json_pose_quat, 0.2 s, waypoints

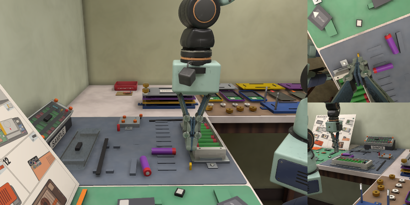R 252 267 895, 0 0 -100, 81 59 0, 0. Base. Camera -9 705 1146, 62 -72 -30, -76 -65 0
{"arm": {"position": [0.252, 0.267, 0.895], "rotation": [0.000, 0.454, 0.891, 0.000], "gripper": 0.000}, "base": [0.000, 0.000, 0.000]}

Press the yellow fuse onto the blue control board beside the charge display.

{"arm": {"position": [0.252, 0.267, 0.882], "rotation": [0.000, 0.462, 0.887, 0.000], "gripper": 0.015}}
